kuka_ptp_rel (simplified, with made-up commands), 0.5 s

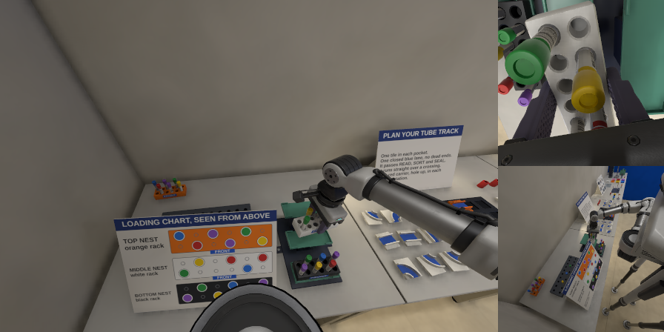R joints 95 108 -92 130 103 -77 103, 561 -176 962, 0 1 -100, 93 36 1, 49. Torso joints 667. Base. Camera 253 8 1464, 74 7 -67, 9 -100 0

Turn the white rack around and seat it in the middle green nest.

PTP_REL {A1 -0.67, A2 -1.81, A3 -6.45, A4 2.37, A5 -6.20, A6 4.13, A7 9.30}
GRIP(40.5)
